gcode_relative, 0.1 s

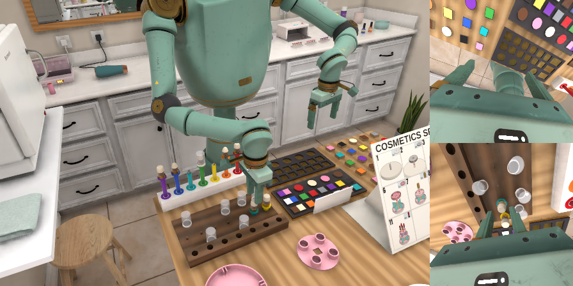R 457 -219 89, 0 -1 -100, -98 18 0, 35. L 377 162 171, -1 0 -100, 0 -100 0, 110. Base. Camera 951 -650 713, -71 44 -55, 56 83 -6

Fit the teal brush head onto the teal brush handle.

T1 G91 G1 X0.0 Y-0.2 Z-11.4
